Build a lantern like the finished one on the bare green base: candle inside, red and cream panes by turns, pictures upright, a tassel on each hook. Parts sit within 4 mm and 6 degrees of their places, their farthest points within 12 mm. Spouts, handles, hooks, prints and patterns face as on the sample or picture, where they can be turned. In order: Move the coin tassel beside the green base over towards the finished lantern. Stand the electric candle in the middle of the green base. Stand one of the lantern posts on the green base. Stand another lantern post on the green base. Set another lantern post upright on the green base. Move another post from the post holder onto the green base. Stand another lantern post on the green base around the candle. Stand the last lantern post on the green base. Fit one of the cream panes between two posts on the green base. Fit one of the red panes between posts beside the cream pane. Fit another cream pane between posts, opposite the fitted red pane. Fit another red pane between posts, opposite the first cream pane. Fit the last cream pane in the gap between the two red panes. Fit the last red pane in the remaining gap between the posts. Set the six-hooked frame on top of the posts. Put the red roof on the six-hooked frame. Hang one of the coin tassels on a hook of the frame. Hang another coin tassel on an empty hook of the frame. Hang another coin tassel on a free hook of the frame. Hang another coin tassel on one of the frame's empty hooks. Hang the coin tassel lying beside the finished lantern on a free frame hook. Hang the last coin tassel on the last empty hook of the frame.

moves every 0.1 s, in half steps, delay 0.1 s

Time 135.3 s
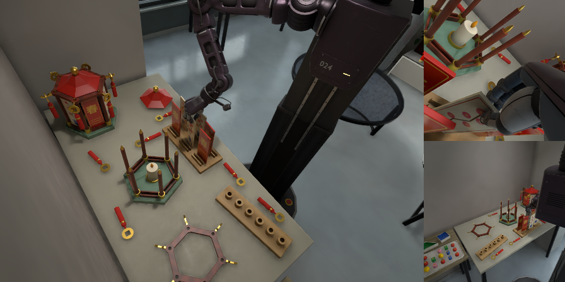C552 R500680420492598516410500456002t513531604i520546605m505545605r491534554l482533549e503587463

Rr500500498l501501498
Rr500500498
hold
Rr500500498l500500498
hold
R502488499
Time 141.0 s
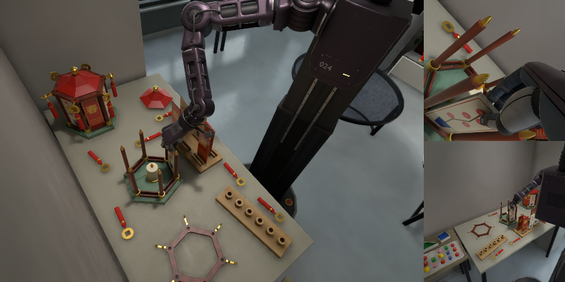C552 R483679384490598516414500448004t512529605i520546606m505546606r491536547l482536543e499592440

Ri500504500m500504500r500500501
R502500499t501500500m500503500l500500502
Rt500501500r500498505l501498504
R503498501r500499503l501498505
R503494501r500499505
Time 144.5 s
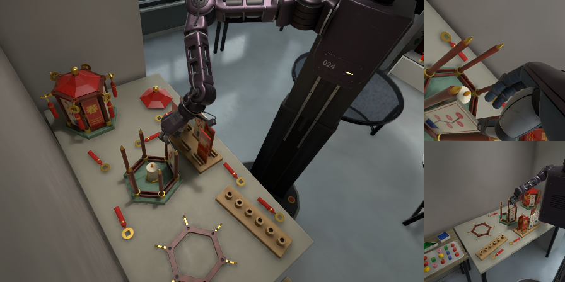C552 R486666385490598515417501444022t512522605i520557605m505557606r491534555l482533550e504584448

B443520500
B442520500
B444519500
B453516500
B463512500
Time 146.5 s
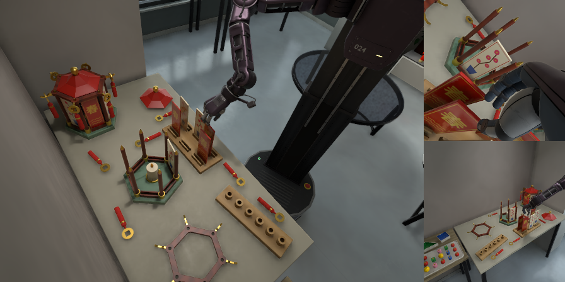C552 R518670410490599514417500444022t512522605i520557605m505557606r491534555l482533550e537586472

hold
hold
hold
R503506501
R503514501
R503528501
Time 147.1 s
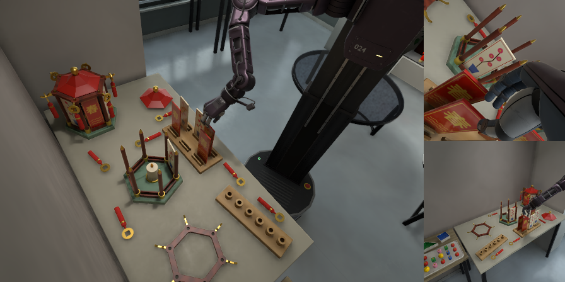C552 R518672410490598515417500444022t512522605i520557605m505557606r491534555l482533550e538588471

R503534501
R504532499
R503522501t500506500i500494500m500494500
R502512499
R503506501i500494500m500494500
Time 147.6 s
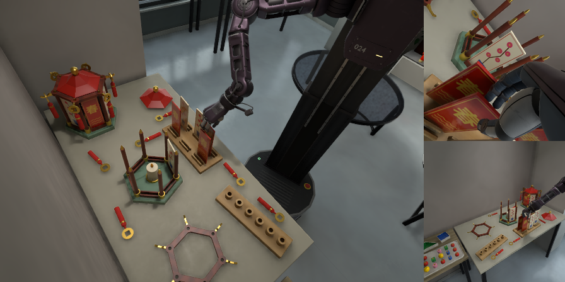C552 R518679410490598515417500444020t512523605i520556606m505556606r491534555l482533550e538592469

R503502501t500505500i500494500m500494500
Rt500505500i500494500m500494500
Rt500505500i500494500m500494499
Rt500505500i499494500m500494499
Rt501504499i499498499m500498499
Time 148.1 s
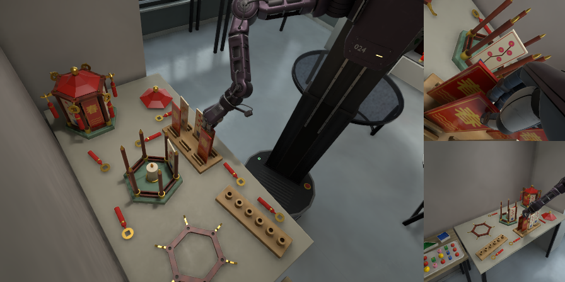C552 R518680410490598515417500444003t512530605i521547606m505546606r491534555l482533550e539592468

Rt501509497i499497498m500497498r500500499l501500498
Rt502512495i499496497m500496497r500500497
Rm500495497
Rt501511496i498493498m500493497l501500498
Rr500500498
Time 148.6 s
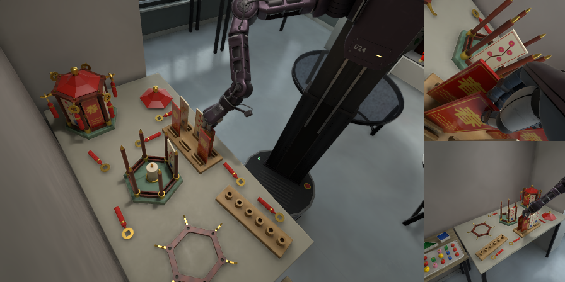C552 R518680410490598515417500444001t513532604i520546605m505546605r491534553l482533548e539592468

Rr500500498l501500498
hold
Ri499494498r500500498l500500498
hold
hold
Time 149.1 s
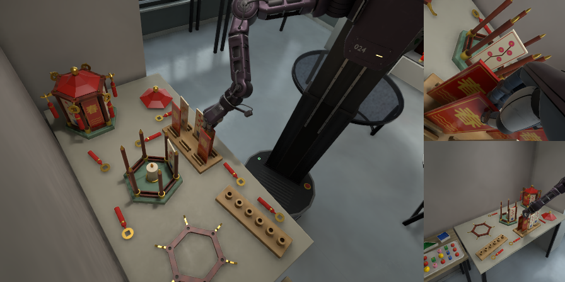C552 R518680410490598515417500444001t513532604i520545606m506545605r492534551l483533546e539592468

R502486499r500501498l500501498
R502468499
R503440501e493466522
R503420501e493458529
R503406501r500501499l500501499e495454535
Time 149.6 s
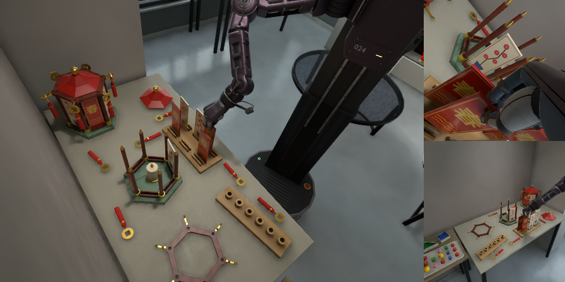C552 R518675410490598514417500444001t513532604i520545606m506545606r492535548l482534543e538589471

R502400499e497456538
R503400501e499460534
R503400501e501462533
R502398499
R503400498
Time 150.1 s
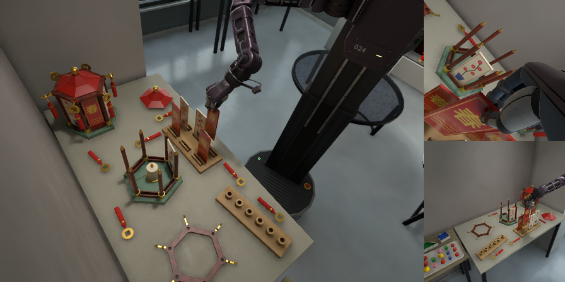C552 R518651410490598514417500444001t513532604i520545606m506545606r492535547l482535543e537579479

R503402498
R503410501
R502430499
R502452499
R502476499
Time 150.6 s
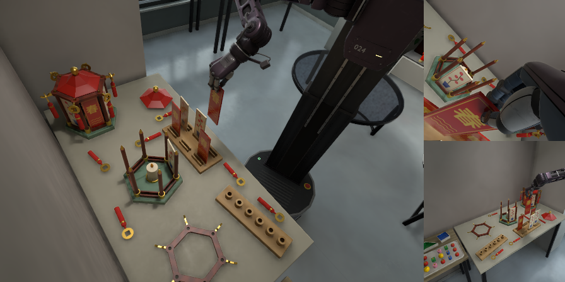C552 R519628410490599514417500444001t513532604i520545606m506545606r492535547l482535543e538573484

R502490499
hold
hold
B501498500
B504493500
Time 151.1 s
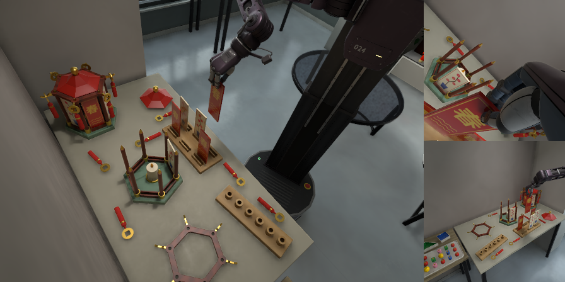C552 R518625410490598514417500444001t513532604i520545606m506545606r492535547l482535543e538572485

B508486500
B512478500
B516470500
B520463500
B524457500
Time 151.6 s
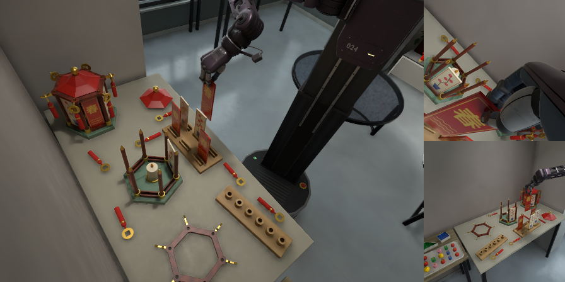C552 R509625411490598514417500444001t513532604i520545606m506545606r492535547l482535543e529572486

B526452500
B528448500
B530445500
B531443500
B532441501
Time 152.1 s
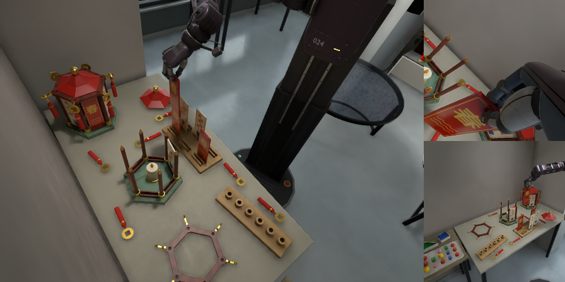C552 R480625414490598514417500444001t513532604i520545606m506545606r492535547l482535543e499572488

B532440501
B532442500
B531444500
B529447500
B527450500
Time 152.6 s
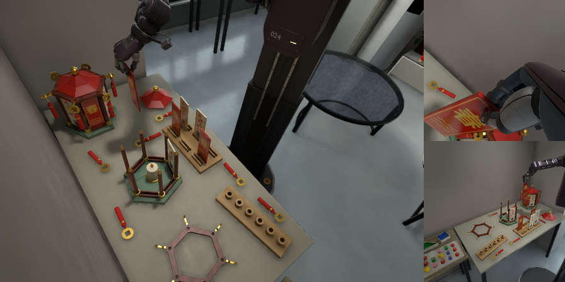C552 R445626416491599514417500444001t513532604i520545606m506545606r492535547l482535543e465572490

B524456500
B521462500
B517468500
B514475500
B510482500
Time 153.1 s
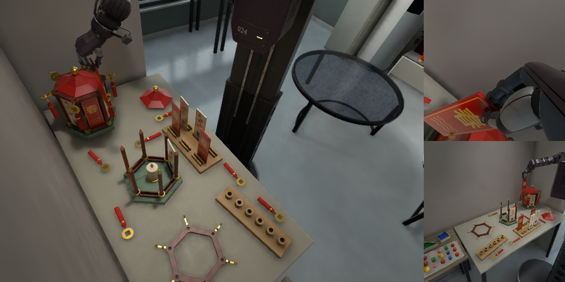C552 R421626418491598515417500444001t513532604i520545606m506545606r492535547l482535543e439572492

B505490500
hold
hold
hold
hold
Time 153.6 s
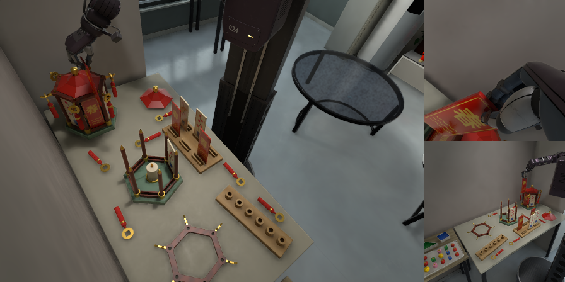C552 R414625418490598514417500444001t513532604i520545606m506545606r492535547l482535543e434572493

hold
R508508497500496500500
R524514493500490500500
R545530489500478500500
R562544485500470500500
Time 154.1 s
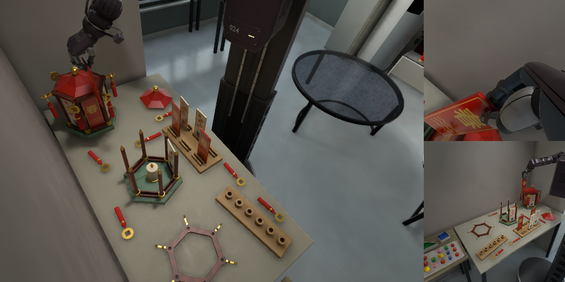C552 R416627418490598514419500442001t513532604i520545606m506545606r492535547l482535543e434573493

R571554484500464500500
R574556481500462500500
R574558481500462500500
R574558481499462498500
R576558480499460498500
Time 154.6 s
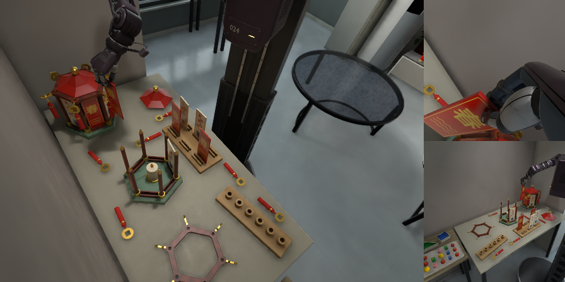C552 R432640414486598511439500420001t513532604i520545606m506545606r492535547l482535543e433577490

R575558483499460498500e499520469
R577558482500460500500
R574556481500462500500
R573556483500464500500
R567552484497466499500
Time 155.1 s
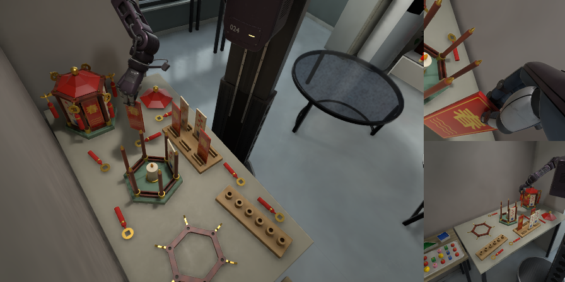C552 R448653409484598506466500406001t513532604i520545606m506545606r492535547l482535543e433583482

R552538487499474498500
R535524491500482500500
R517510496500492500500
hold
R503500501
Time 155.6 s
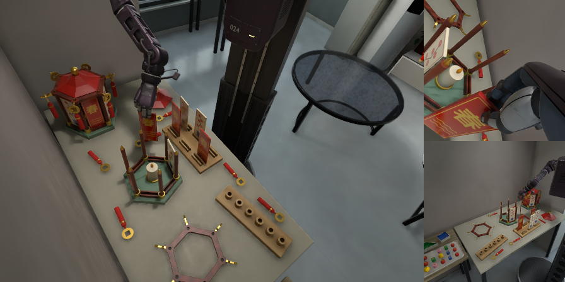C552 R461663406483599502489500401001t513532604i520545606m506545606r492535547l482535543e433589476

hold
hold
R512504497500496500500t502512496i499495498r500501500
R522510493500494500500
R531520482500490500500
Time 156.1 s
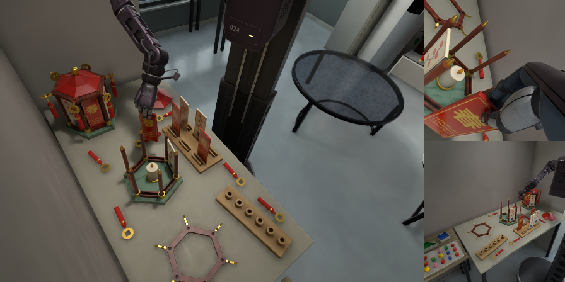C552 R461664406483599501489500401001t513532604i520545606m506545606r492535547l482535543e433589475

R533526470501488502500e506518455
R525530459e508518447
R514528452498496501500e510518450
R506522459
R503514472
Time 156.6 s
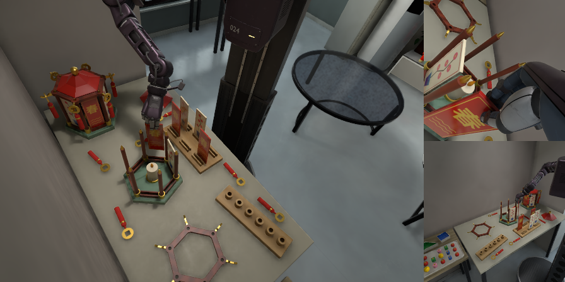C552 R467670398483598500497500400001t513532604i521545606m506545606r492536547l482535543e435594465

R502506484
hold
hold
hold
hold
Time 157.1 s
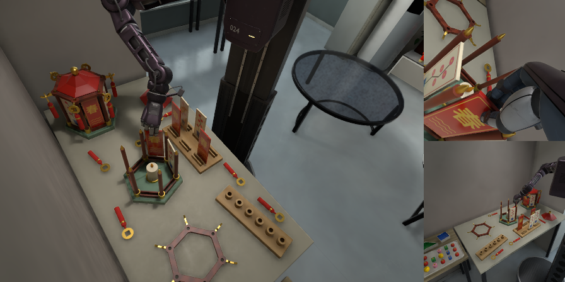C552 R467672394483599500497499400001t513532604i521545606m506545606r492536547l482535543e436595461

R503500498501498502500
R502500496
R503500493500498500500
hold
R502500496
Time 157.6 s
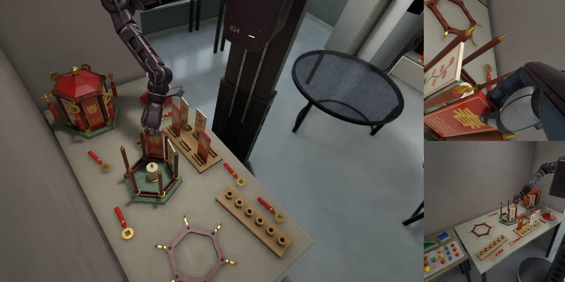C552 R467672393482598500498500400001t513532604i521545606m506545606r492536547l482535543e436595461

R502502499
R503506501
R503510501
R503512501
R503512501
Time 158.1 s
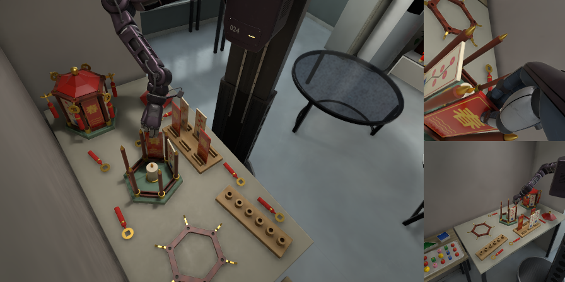C552 R467674393483599500498499400001t513532604i521545606m506545606r492536547l482535543e436596461

R502510499
R503510501
R502510503
R503510505
R502510503
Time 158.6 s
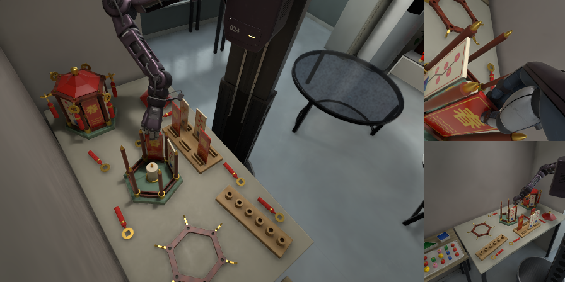C552 R467677393483599500498499400001t513532604i521545606m506545606r492536547l482535543e437598460

R502510503
R502508503
R502506503
hold
hold
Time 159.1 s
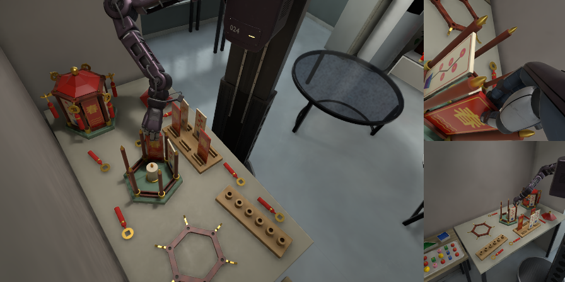C552 R467679394483599500498499400001t513532605i521545606m506545606r492536547l482535543e438600461

R503498501
hold
Rt501509497i499496499m499496498
Rt500503499i500499499m500498499
Rt500499500i500501500m500501500
Rt500497500i500503500m500503500
Rt500495500i500505500m500505500
hold
Rt500499500i500504500m500504500r500500501l500499502
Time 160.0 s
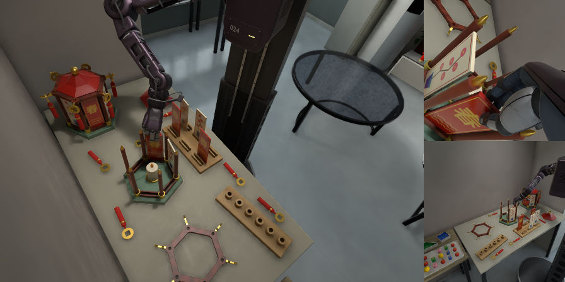C552 R467679394483598500498499400007t513529605i521548606m506548606r492536547l482535543e438600461

Ri499502500r500498505l500499504
Rm499501500r500499503
R503496501i499500500r500498505
R503490501r500499504l501499503
R502486499r500499504
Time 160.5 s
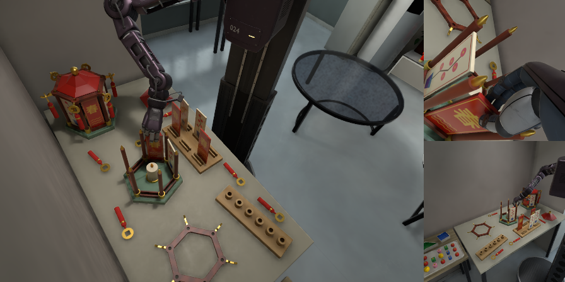C552 R467679394483598500498499400012t513527605i520552606m506552606r492535551l482534546e438600461

R502486499
R503486501l500500502
R503484501
R502482499
R502480499
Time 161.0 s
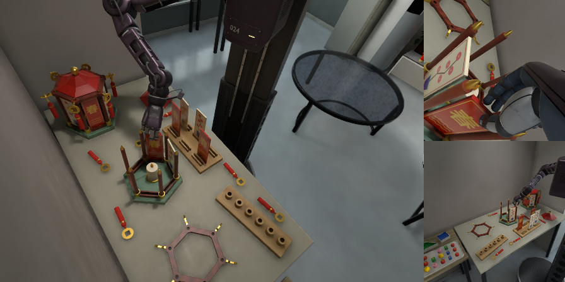C552 R467676394483599500498499400012t513527605i520552606m505552606r492534555l482533550e437598462

R503478501e493478497
R503478501e494480499
R503484501e496486501
Re499498503
hold
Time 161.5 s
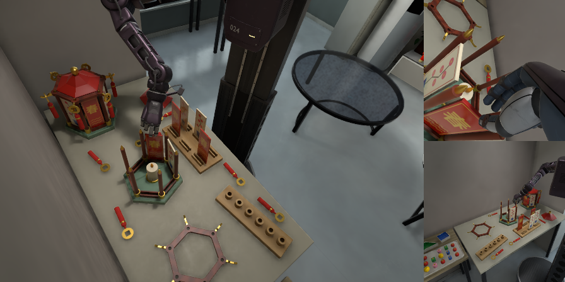C552 R467671394483598500498499400012t513527605i520552606m505552606r492534555l482533550e436594462

hold
R502500499
R501500497t500495500i500505500m500505500
R499494491500504500500
R496488483500508500500t500495500
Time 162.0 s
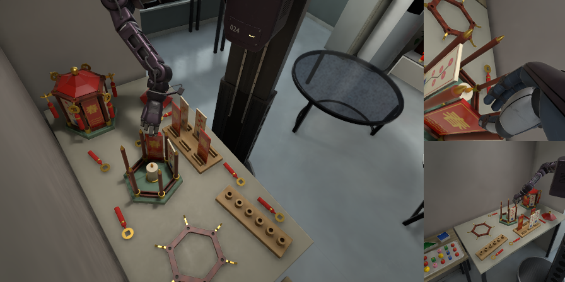C552 R467671394483599500498499400016t513525605i520554606m505554606r492534555l482533550e436594462

R489476469501516502500
R483468456501524502500
R479462447501528502500
R479462447500528500500
R484470458500522500500
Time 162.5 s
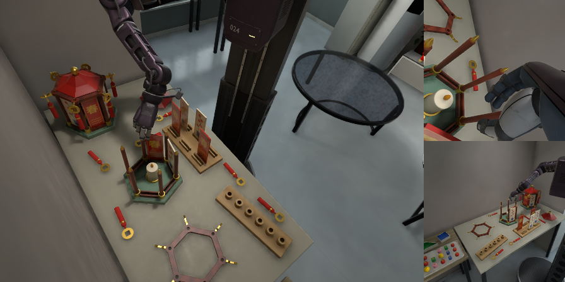C552 R463664385483598504481500402022t513522605i520557606m505557606r492534555l482533550e436592456

R492480474500514500500
R498490489
hold
hold
hold
B499502497
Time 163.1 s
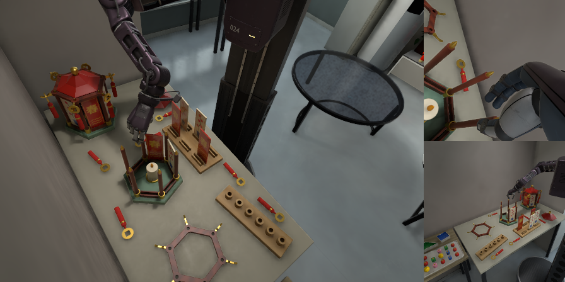C552 R460661380483598505472500404022t513522605i520557606m505557606r492534555l482533550e437591451

B495506489
B489513476
B484520463
B480526452
B476532442
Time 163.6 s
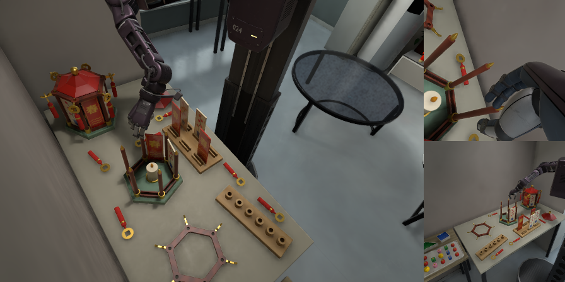C552 R460661385484598506468500405022t513522605i520557606m505557606r492534555l482533550e443591459

B472537434
B470541427
B469543423
B468545420
B468544421
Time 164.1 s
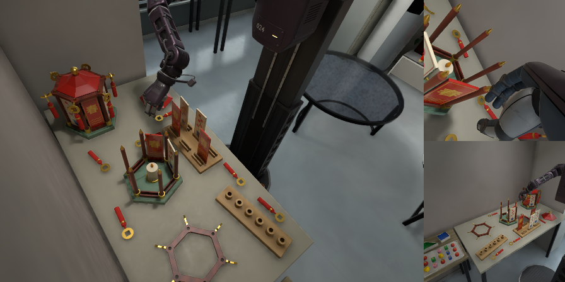C552 R468661408485598509447500415022t513522605i520557606m505557606r492534555l482533550e468591485

B469542424
B471539429
B473536434
B477531444
B480526453
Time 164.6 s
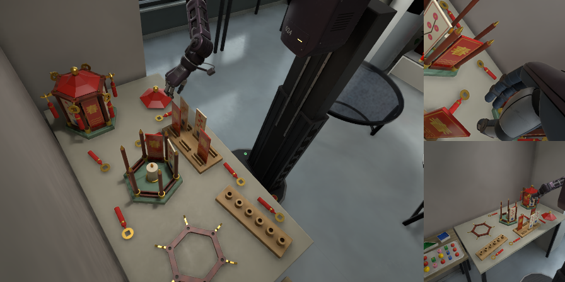C552 R484660435488598513424500435022t513522605i520557606m505557606r492534555l482533550e503591507

B485519465
B490512477
hold
hold
hold
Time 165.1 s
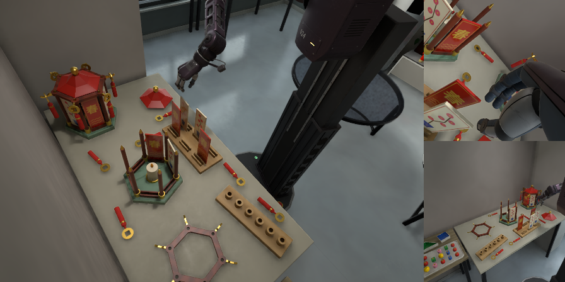C552 R492660444490598515417500444022t513522605i520557606m505557606r492534555l482533550e520591514

R498510497500502500500 B500500499
R501520494
R503538493500502500500
R502550496
R502548499
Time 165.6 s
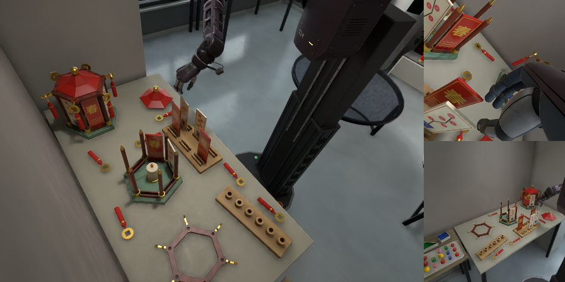C552 R491665444490598515417500445022t513522605i520557606m505557606r492534555l482533550e520593512

R500534500
R502516499
hold
R503500498
hold
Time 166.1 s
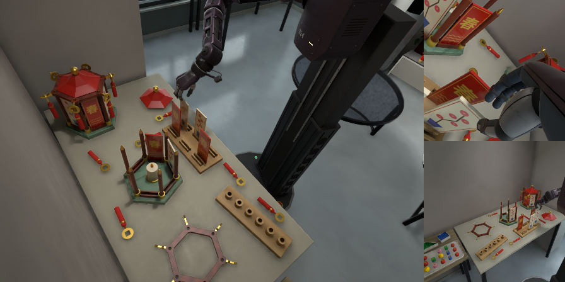C552 R491672444491599514416500445022t513522605i520557606m505557606r492534555l482533550e521598511

hold
R505506497
R507514496
R506526494
R504532495e502514489
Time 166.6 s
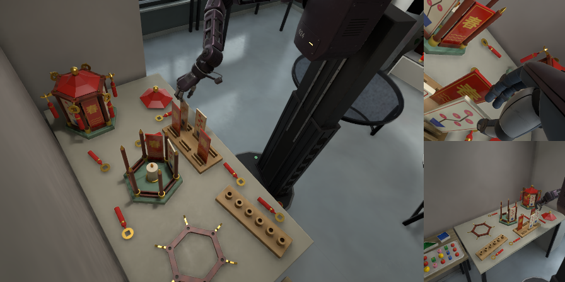C552 R492674443491598515416500445022t513522605i520557606m505557606r492534555l482533550e521599510

R503532498
R502522499t500506500i500494500m500494500
R502512499
R503506498t500506500i500493500m500494500
Rt500505500i500493500m500494500
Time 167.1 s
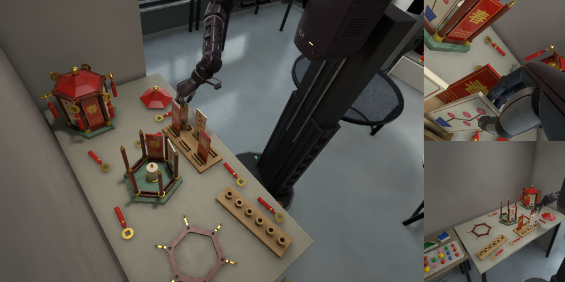C552 R492680443491599514416500445012t513527605i520552606m505552606r492534555l482533550e521602508

Rt500505500i500493500m500494500
Rt500505500i500493499m500494499
Rt500505500i500495499m500494499
Rt500505498m500498498
Rt501510496i498495498m500497498r500500498l500500498
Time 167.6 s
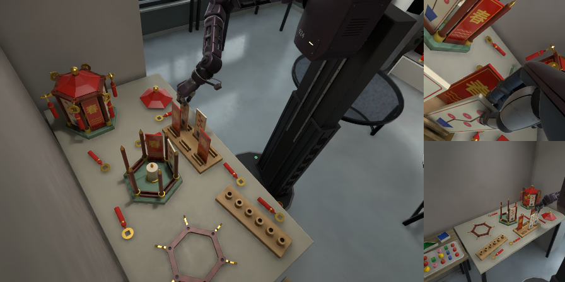C552 R492680443491599514416500445002t513530606i521545606m506545606r492534555l482533550e522603508

Rt501512495i498494497m499496497l501500498
Rr500500497
Rt501512496i499494498m499494498l501500498
Rr500500498
Rr500500498l500500498
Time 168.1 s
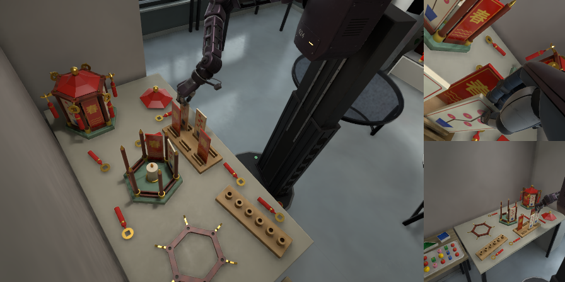C552 R492680443491599514416500445001t512531604i521545606m505546606r492534552l483533547e522603508

hold
Rt502512496i498494498r500500498l500500498
hold
Rr500500498l500500498
hold
hold
